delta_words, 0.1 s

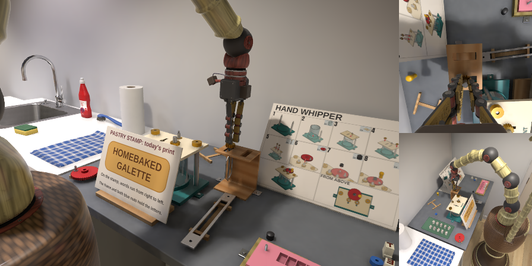R 105 268 752, -1 100 0, -57 -1 -82, 11. Base. Camera 448, 1 33 95, 100 -3 0

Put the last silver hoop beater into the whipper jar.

R left 1 up 36 close 4 B500500500
